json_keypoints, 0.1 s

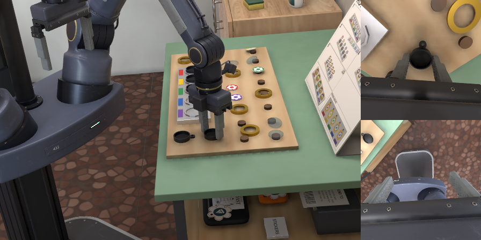R 336 -101 1133, 0 0 -100, 0 -100 0, 110. L 475 196 830, 0 0 -100, 99 -16 0, 43. Camera 1263 -812 1583, -58 65 -49, 78 62 -9
{"right": {"points": [335.7, -101.3, 1253.4, 335.6, -36.4, 1133.3, 335.6, -166.4, 1133.5]}, "left": {"points": [475.5, 195.8, 950.3, 506.4, 190.6, 830.3, 444.3, 200.9, 830.4]}}

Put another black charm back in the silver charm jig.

{"right": {"points": [335.8, -101.2, 1253.4, 335.7, -36.4, 1133.3, 335.5, -166.4, 1133.5]}, "left": {"points": [475.6, 196.2, 956.5, 503.7, 190.8, 836.4, 446.8, 201.3, 836.6]}}
